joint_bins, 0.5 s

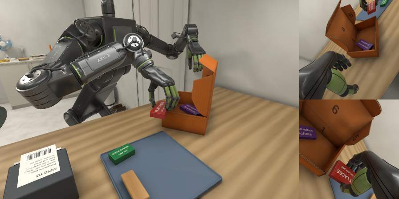R joints 33 59 -33 134 42 -90 44, 419 -258 118, 2 -11 -99, 99 10 1, 45, tips 15 15 124, 22 75 125, 4 75 125, -13 72 122, -27 71 110. L joints 48 49 -34 120 75 -84 1, 428 165 167, 0 0 -100, -60 80 0, 53, tips 15 -13 125, 21 -81 126, 4 -81 125, -12 -82 121, -27 -84 109. Torso joints 372. Base. Camera 610 -737 349, -42 83 -38, 90 44 -3

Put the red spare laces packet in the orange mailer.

142 111 116 118 150 152 70 80 128 128 128 128 128 128 128 128 128 128 128 128 128 128 128 128 128 128 128 128 128 128 141 128 128 128 128 128 128 128 128 128 128 128 128 128 128 128 128 128 128 128
